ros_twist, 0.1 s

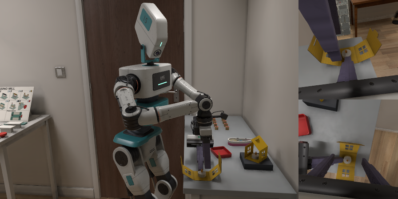R 515 -270 900, 6 3 -100, 41 -91 0, 97. L 479 -247 838, 31 -72 -62, -92 -40 0, 0. Base. Camera 857 -1247 1416, -53 82 -23, 84 54 -4

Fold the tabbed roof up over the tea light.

right_twist: {linear: {x: 0.000, y: 0.000, z: 0.000}, angular: {x: 0.00, y: 0.00, z: 0.00}}
right_gripper: {position: 0.097}
left_twist: {linear: {x: 0.000, y: 0.000, z: 0.000}, angular: {x: 0.00, y: 0.00, z: 0.00}}
left_gripper: {position: 0.000}
cmd_vel: {linear: {x: 0.000, y: 0.000}, angular: {z: 0.00}}
